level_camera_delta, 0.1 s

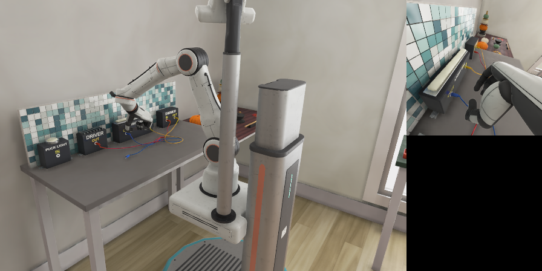R -363 536 1506, -30 92 25, 64 0 77, 14, tips 24 41 155, 24 92 157, 9 62 105, -14 57 94, -30 55 85. Base. Camera 615, 1 35 94, 100 -2 0

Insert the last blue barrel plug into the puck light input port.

R515492486494487497494t500504499i500497499m500500500r500501500l500500500 B500500500
